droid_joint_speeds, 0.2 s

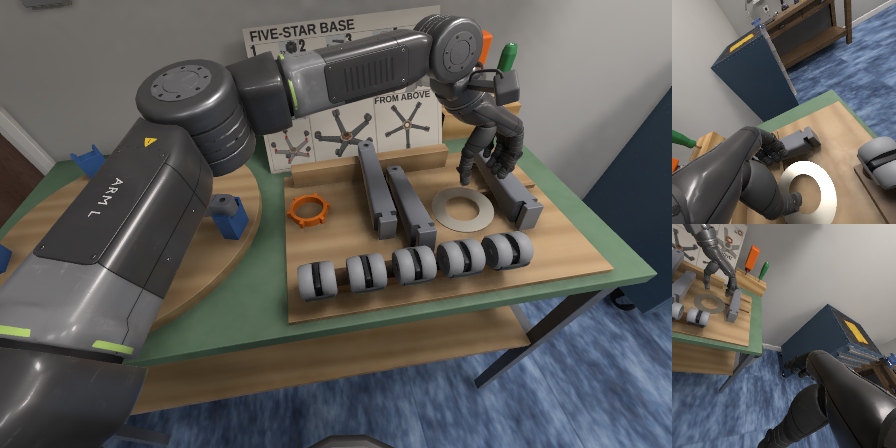R joints 127 88 -61 127 -79 105 -139, 328 -361 255, 0 0 -100, 100 0 0, 96, tips 15 -12 123, 21 106 124, 4 106 125, -13 107 122, -28 104 102. L joints 111 15 -94 66 108 -58 0, 610 -41 101, -14 -6 -99, -61 79 4, 52, tips 15 -13 125, 21 -80 126, 4 -81 125, -12 -81 121, -27 -82 109. Torso joints 171. Base. Head 22 39. Camera 162 30 429, 60 29 -75, 36 -93 -7

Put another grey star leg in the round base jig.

[-0.01, 0.01, -0.01, 0.02, -0.01, -0.02, 0.01, 0.00, 0.000, 0.000, 0.000, 0.000, 0.000, 0.000, 0.000, 0.000, 0.000, 0.000, 0.000, 0.000, 0.000, 0.000, 0.000, -0.18, -0.83, 0.16, -1.29, 0.33, -0.20, -0.96, 0.46, 0.000, 0.000, 0.000, 0.000, 0.000, 0.000, 0.000, 0.000, 0.000, 0.000, 0.000, 0.000, 0.000, 0.000, 0.000, 0.006, 0.000, 0.000, 0.00, 0.00, 0.00]
